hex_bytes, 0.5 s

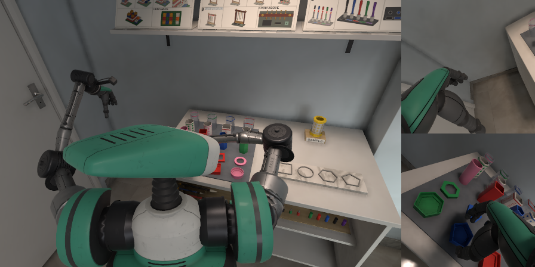R -80 733 792, 0 100 -1, 10 1 99, 59, tips 15 10 124, 24 84 125, 6 85 125, -10 40 66, -21 39 59. L -440 498 901, 0 100 0, 1 0 -100, 96, tips 15 12 123, 21 -106 124, 4 -106 125, -13 -107 122, -28 -104 102. Base. Camera 784, -3 59 81, 100 5 0

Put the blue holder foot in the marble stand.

7BB83690780080181D56F800800800800800800800800800800800800800800800800800800800800800000800800800800800800800800800800800800800800800800800800
